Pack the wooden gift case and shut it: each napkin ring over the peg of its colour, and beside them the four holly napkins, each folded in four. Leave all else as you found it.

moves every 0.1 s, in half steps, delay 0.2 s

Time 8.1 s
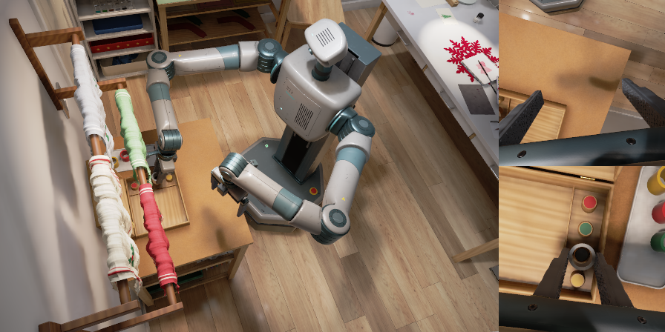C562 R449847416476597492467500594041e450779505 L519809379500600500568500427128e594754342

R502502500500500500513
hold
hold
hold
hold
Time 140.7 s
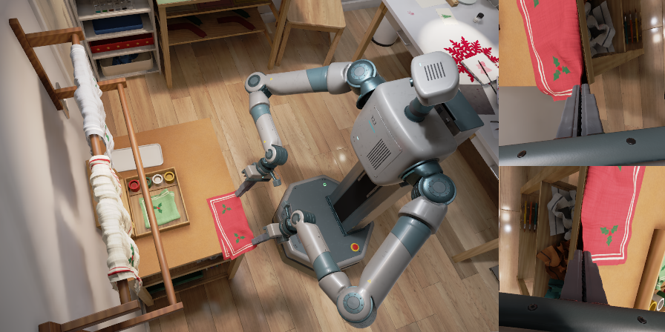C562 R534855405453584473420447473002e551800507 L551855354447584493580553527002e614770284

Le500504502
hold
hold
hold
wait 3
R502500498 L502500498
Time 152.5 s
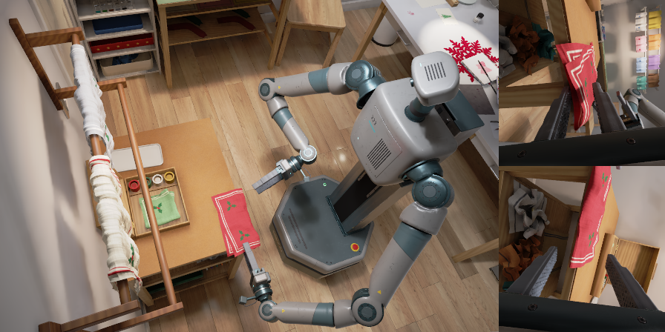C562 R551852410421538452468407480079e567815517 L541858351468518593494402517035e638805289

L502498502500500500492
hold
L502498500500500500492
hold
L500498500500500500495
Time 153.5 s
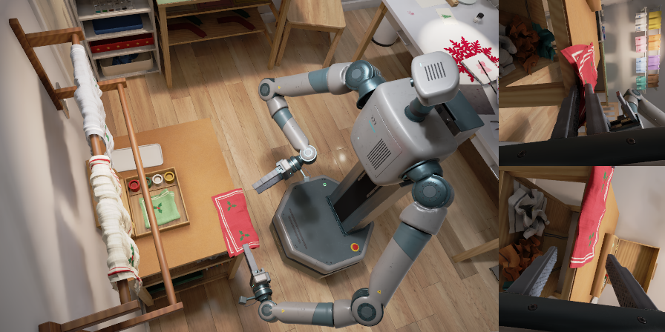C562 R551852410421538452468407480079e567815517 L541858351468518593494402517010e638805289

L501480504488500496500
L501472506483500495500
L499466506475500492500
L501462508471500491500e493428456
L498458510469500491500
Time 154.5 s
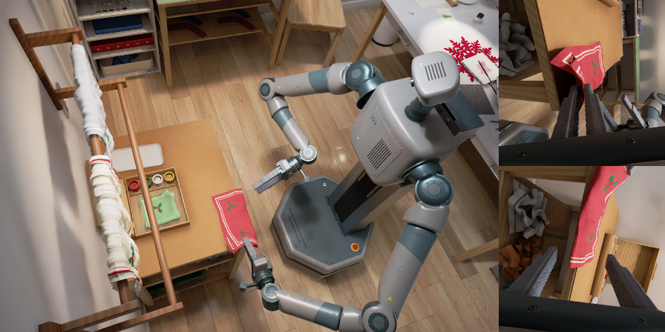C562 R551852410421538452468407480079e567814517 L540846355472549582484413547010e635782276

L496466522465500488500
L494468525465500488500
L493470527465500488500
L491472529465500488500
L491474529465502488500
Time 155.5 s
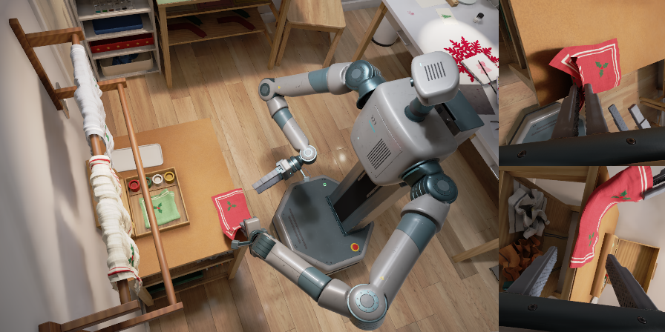C562 R551852410421538452468407480079e567815517 L536836366484586548472449582010e609744284

L488486537465500490500
L488488537467500490500
L488488538467500490500
L490492539469500489500
L489494541469500489500
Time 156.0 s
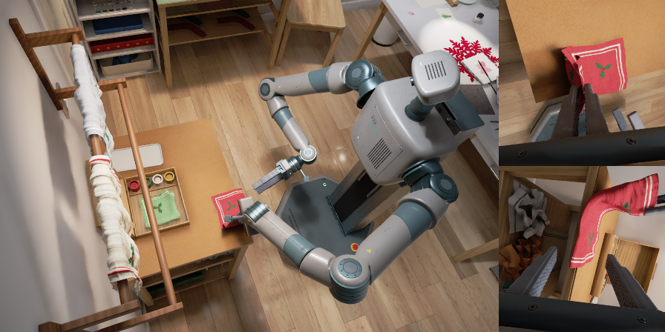C562 R551852410421538452468407480079e567814517 L533833373491596526469473591010e593731301

L489496541469500491500
L489500541471500491500
L489502541471500491500
L490504539473500491500
L490506539473500491500
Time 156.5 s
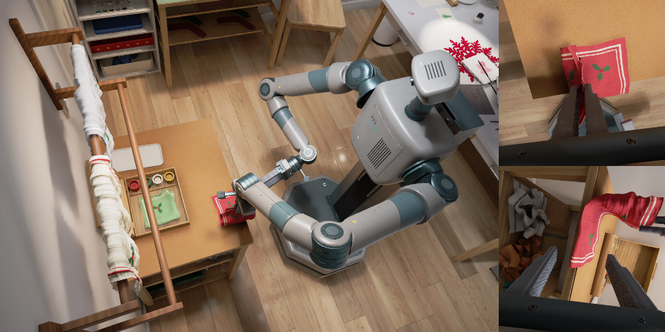C562 R551852410421538452468407481079e567814517 L531833382499600504468495595010e581726322

L490510537473500491500
L490514537475500492500
L490518537475500494500
L490520537477500494500
L490524533479500494500
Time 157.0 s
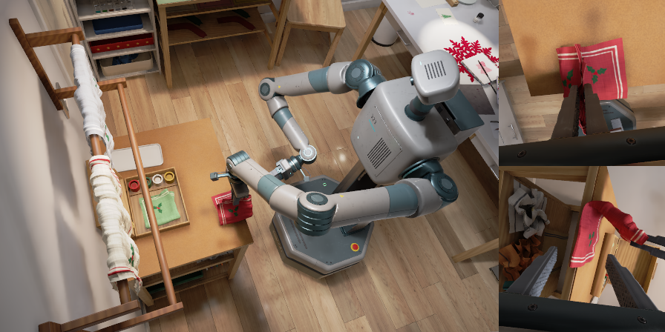C562 R551852410421538452468407481079e567814517 L528836391506598483468518593009e574728343

L491526531481500495500e483562580
L491528529483500495500e489572565
L493534527483500495500e492580561
R502498498 L494536521485500495497e497582556
L497540520488500496500e500578549
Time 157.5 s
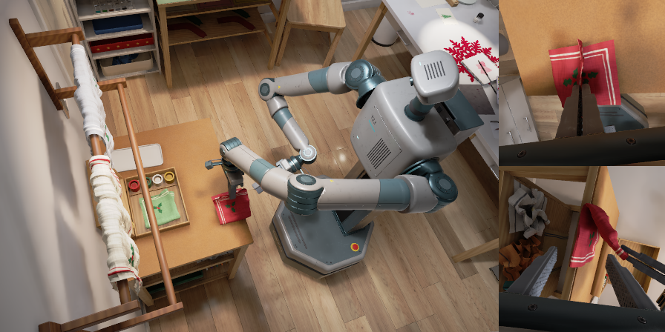C562 R551852410421538452468407481079e567815517 L525842397510595471469530590003e571740359

L498540514490500498500e503566541
L498538510
L499528504
L500518502496500499500e505530519
L502508502e504526513
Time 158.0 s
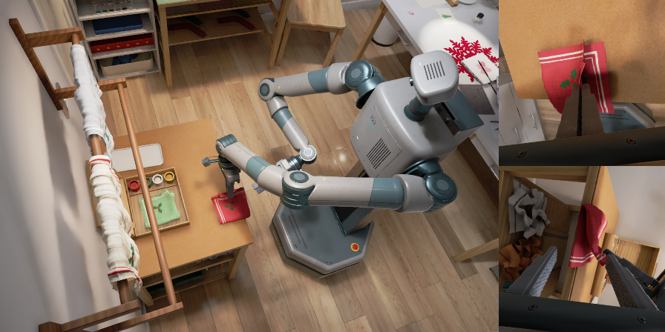C562 R551852410421538452468407481079e567815517 L524850400512593465470537588002e571752367

Le502520511
hold
hold
hold
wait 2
L505500497
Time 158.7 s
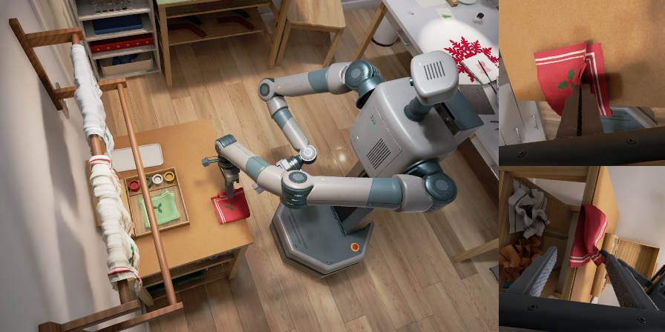C562 R551852410421538452468407481079e567815517 L524851400512592464470538587002e571755369

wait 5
L502500498
L502504498498500500500
L502508498496500499500
L504510499494502499500
L502510498492502499500
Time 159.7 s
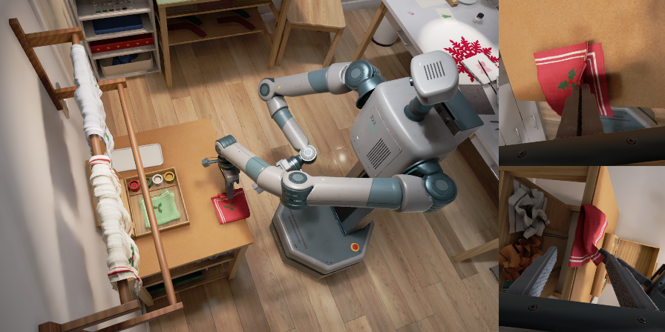C562 R551852410421538452468407481079e567815517 L524852400513592463470539587002e571756369

L502508498e502528523
L502504498496500499516e504528513
hold
hold
hold
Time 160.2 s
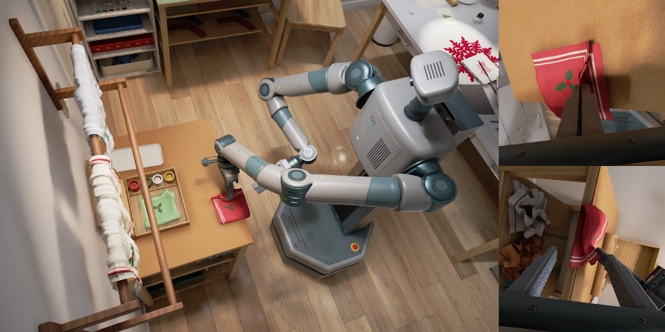C562 R551852410421538452468407481079e567815517 L524854400513591460471542586002e572760372

hold
hold
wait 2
L502498502
L501498508502500500500
L497496516506500501500
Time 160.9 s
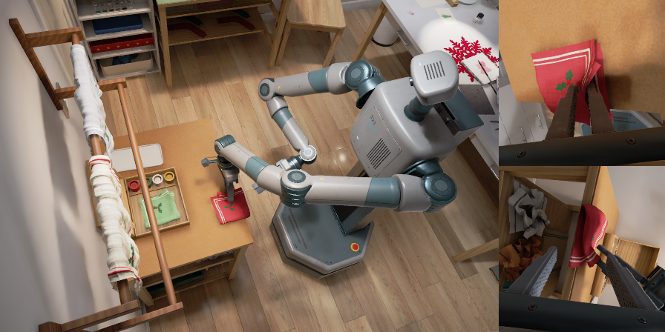C562 R551852410421538452468407481079e567815517 L524854400513591460471543586018e572760372

L494496521508500503500
L494494525510500504500
L493494529510500504503
L491492529510500504500
L491488529510500504500
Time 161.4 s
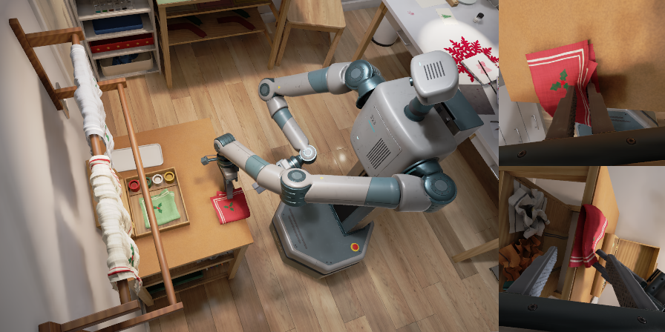C562 R551852410421538452468407481079e567815517 L523854404512592464470538587019e572760373

L494478525512500504500
L495468519513500504500
L496454512513500504500
L497446504515500505504
L502442488517504505500
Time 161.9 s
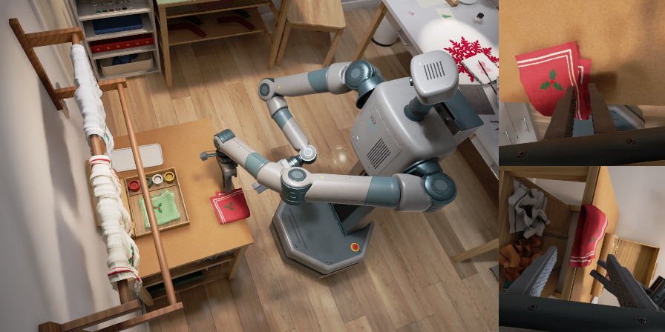C562 R551852410421538452468407481079e567815517 L521849410509595472469530590021e571756371

L505442468519508505504
L511444443522512504500
L517444422522516504503
L519446408524518504500
L522446402524520502500
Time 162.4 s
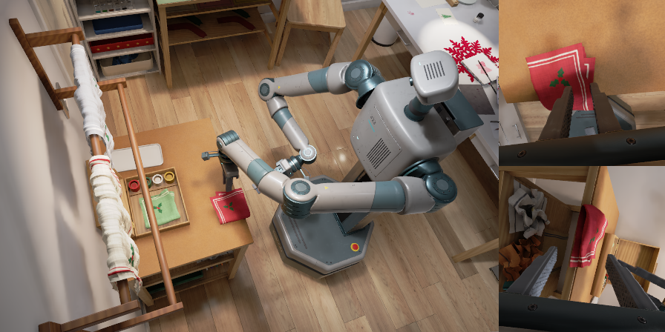C562 R551852410421538452468407481079e567815517 L521839404505598483473518595032e572747350

L523446400524520502500
L524446403524520502505
L523446400524520504500
L522446402524520504503
L522446402522520502500
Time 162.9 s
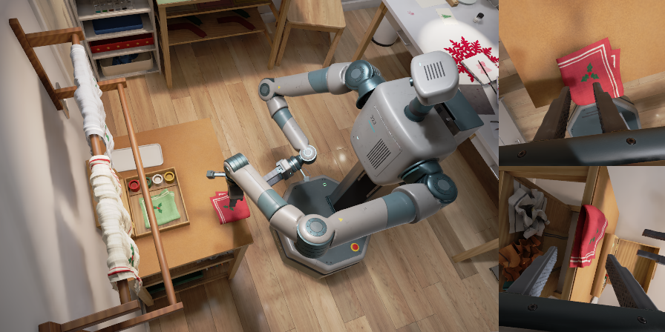C562 R551852410421538452468407481079e567815517 L526827382501600502489499599037e581741319

L523450409522518502500
L518460426518514501500
R502498500 L515472448512510502500
L509484473506506501500
hold
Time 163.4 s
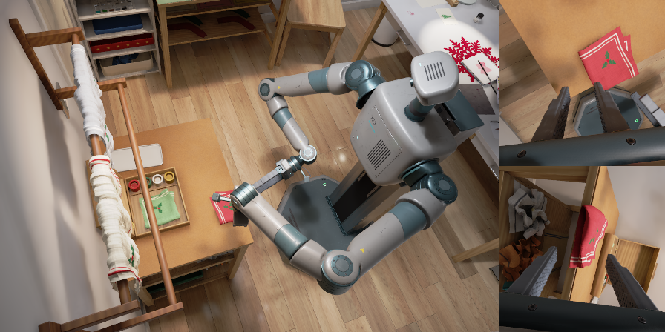C562 R551852410421538452468407480079e567815517 L529818365500599515500485599040e594740299

hold
L502498498
hold
hold
R501500496498500502500 L503492494498504502500
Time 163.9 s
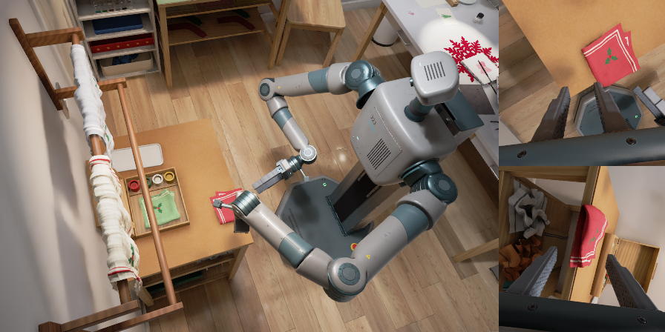C562 R551852410421538452468407480079e567815517 L530817363500599517502483599040e595740298

R499504494497500504500 L504486488495508503503
R496508487497502508500 L506476477493514507500
R493512483494502511500 L510466467488520510500
R489514478492504513500e504518474 L511458459484524512500
R489516478492504513503 L511454455484526513503
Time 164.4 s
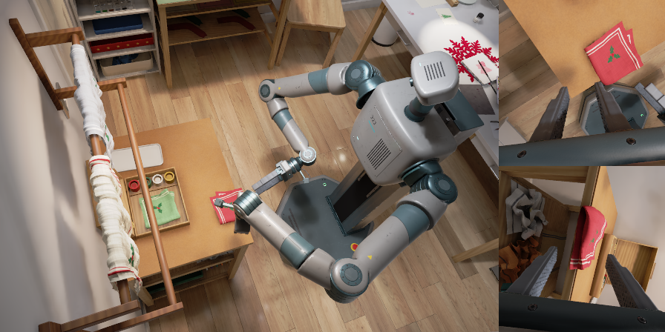C562 R551853408419534452471406483079e568816515 L530814360498599513509487599043e597737296

R488518476492504513500 L511452455482526513500
R488518476494504513500 L512452453482528513500
R486514475494504513500 L511450455482528513500
R482510477494504511500 L510450455482528513503e528458480
R475506480497504508500 L510450455483528515500
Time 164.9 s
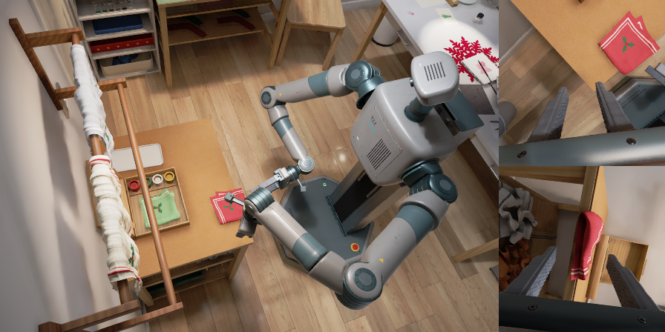C562 R548857403415523453480403489082e570821509 L532804350490599502529502596046e602730292

R471502481497504504500 L510452455484528513500
R468500483499506504500 L510452453482528513500
R469500481498506502500 L510452455482528513503
R469500481498506502500e488500472 L510450455481526515500
R470498483498506502500 L511450457482526513500
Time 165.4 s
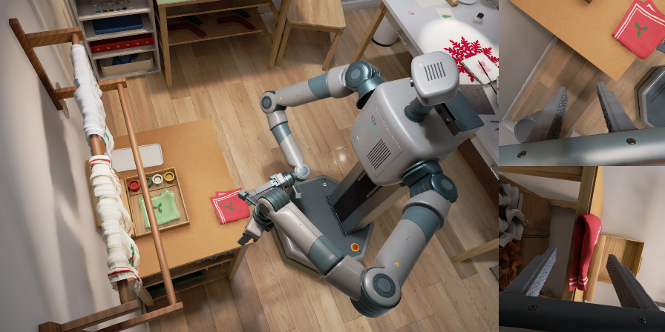C562 R541858398412519456483402492082e570822504 L534793340477597492548519585052e609722287

R476498488 L511450457482526513500
R483498491500504502500 L509450457482528513503
L509450457484528513500
R498498500500500500492 L509448457483528515500
R502498502500500500500 L509448457481528515500
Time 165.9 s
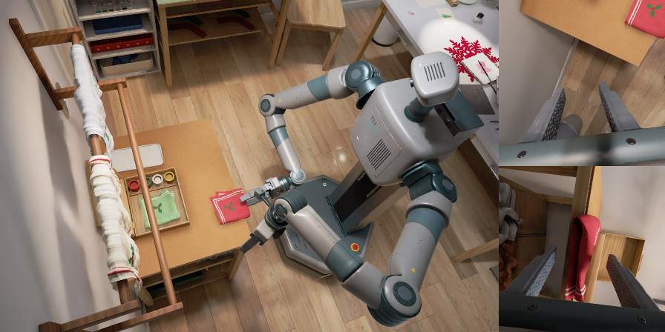C562 R536858396411517458484402493082e568823500 L535784331467593485560533573055e618717281

R504496503500500500492 L509448457482528513504
R506496503500500500492 L509450459482528513500
R506496503500500500492 L509450459482526513500e553486474
R506498503500500500492 L509452461484526513500
R506498503500500500492 L508452463484524513500
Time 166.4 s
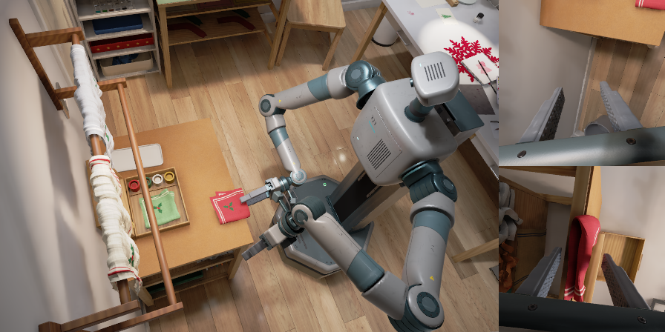C562 R537858396411518458484402493062e568822501 L537774322454587482569548554059e629715275

R504498503500500500492 L507462471486520510500
R504498501500500500492 L505472481490514509503
R502498500500500500492 L504482490
R502500500500500502492 L503490496498504502500
R502498502500500502492 L502496500
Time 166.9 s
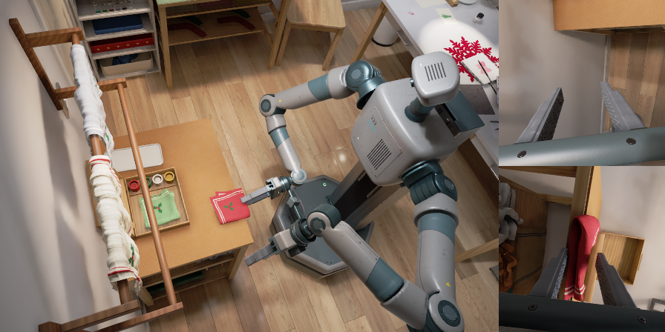C562 R537858396411518458484402493038e569823501 L538766316445581481572557540062e638714271

R502500502500500500492
R500498502500500500492
R500498502500500500492
R500498502500500500492
R502498502500500500492
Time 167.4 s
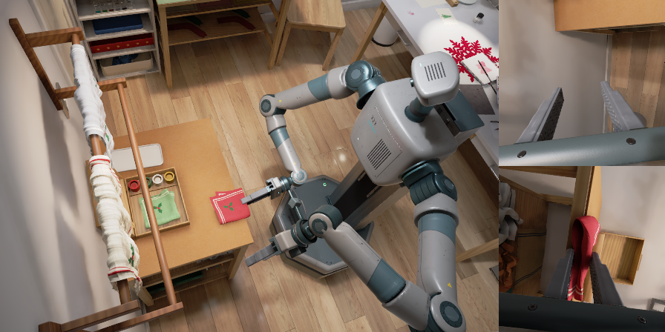C562 R537858396411517458484402493022e569823501 L538766315445581482572557539062e638714271

R502498502500500500492
R502498500500500500494
hold
R502498500500500500496
hold
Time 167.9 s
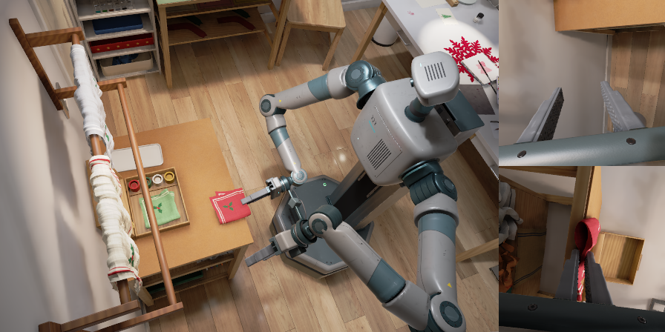C562 R537858396411518458484402492008e569823501 L538766315445582482572557539062e638714271

hold
L501498504
R502498502500500500497 L501498506
hold
R500498502500500500497
hold
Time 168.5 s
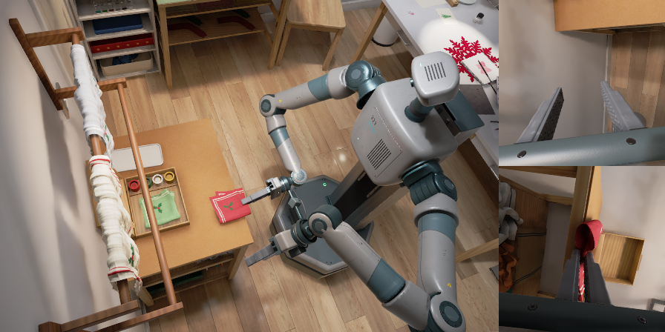C562 R538858396411518458484402492008e569823501 L538766316445582482572557539062e638714271

R500498502498500500497
hold
hold
R500496500500500498500
R500492500503500496500
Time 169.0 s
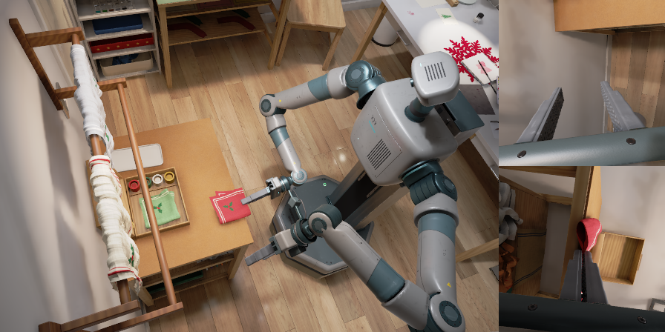C562 R537858396411518458484402493003e569823501 L538766316445582482572557539062e638714271

R496482499504500490500
R494472499507500485500
R490464498508500479500
R488460496508500475500e462464498
R483456495509500473500
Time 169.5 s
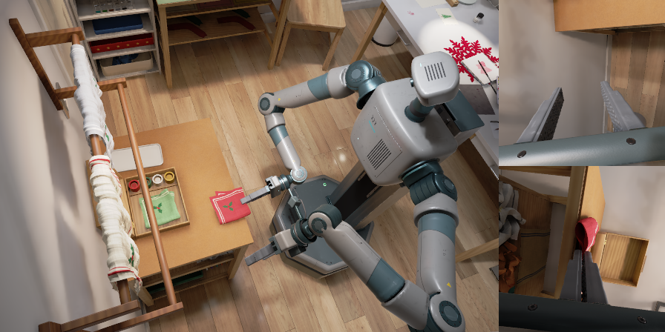C562 R536854396413526459476403490003e566820502 L538766316445582482572557539062e638714271

R479454494511500471500
R471452493511500469500
R467450490511500467500
R463448490511500467500
R463446488511500467500
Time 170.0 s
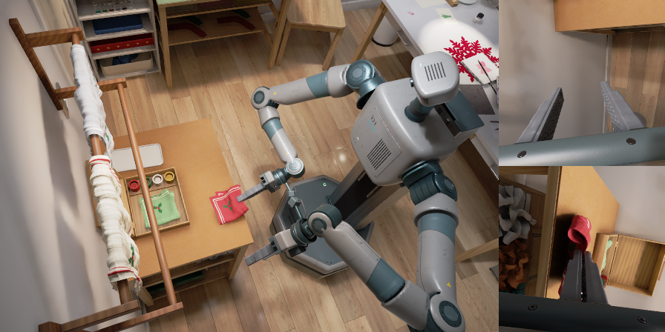C562 R531845394420547462457412483003e557811500 L538766316445582482572557539062e638714271

R463446488511500467500
R463446488512500465500e447428477
R461444490510500467500e451426480
R459444491509500469500
R453442490509500473500
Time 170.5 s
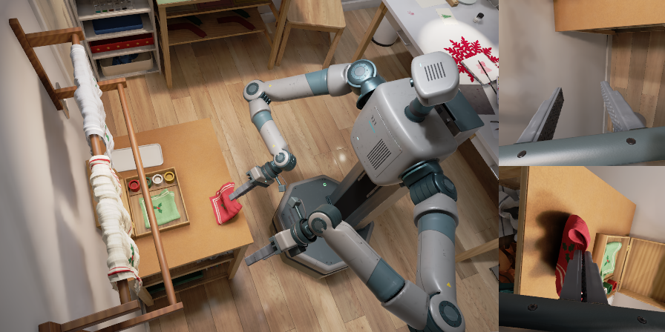C562 R522833392435569467435428476003e546797496 L538766316445582482572557539062e638714271

R449440491508500477500
R442438492507500481500
R439438492505500485500
R436438493505500485500
R436440493504500487500
